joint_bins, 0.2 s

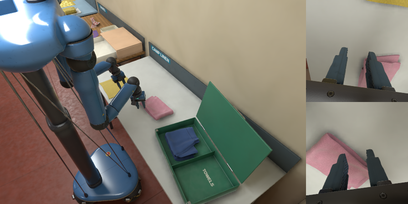R joints -26 -9 111 -5 -94 -30, 378 -89 148, 14 -2 -99, -82 56 -13, 34. L joints 4 -15 112 13 -89 -95, 376 184 136, 15 -22 -96, 99 -2 16, 34. Torso joints 843. Base. Camera -39 -937 1111, 37 61 -70, 83 -55 -4

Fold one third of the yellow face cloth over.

118 116 132 125 138 112 93 103 116 134 114 142 150 93 128 128 128 128
